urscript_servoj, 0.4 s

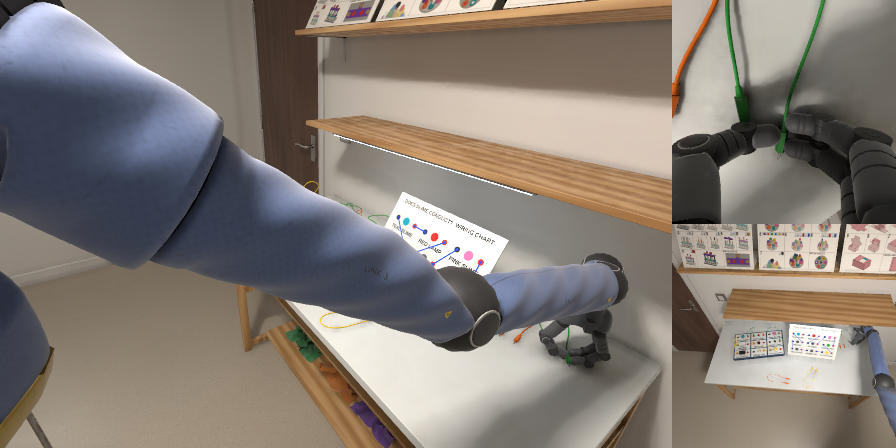R joints 24 46 54 33 -25 -82 73, 471 -1116 2, 0 0 -100, -41 -91 0, 4, tips 0 -15 158, 15 11 160, -15 11 160. Torso joints 891. Base. Camera -160 -462 691, 90 -8 -42, -8 -100 1
servoj([0.4131, 0.8111, 0.9486, 0.5717, -0.4339, -1.4359, 1.2706])
rq_move(249)
set_thumb([0.000, -0.015, 0.158])
set_index([0.015, 0.011, 0.160])
set_middle([-0.015, 0.011, 0.160])
set_torso([0.891])
set_base([0.000, 0.000, 0.0000])

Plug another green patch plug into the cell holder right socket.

servoj([0.3760, 0.7685, 1.0044, 0.6931, -0.4638, -1.4895, 1.2948])
rq_move(255)
set_thumb([0.000, -0.012, 0.157])
set_index([0.015, 0.009, 0.159])
set_middle([-0.015, 0.009, 0.159])
set_base([0.000, 0.000, -0.0003])
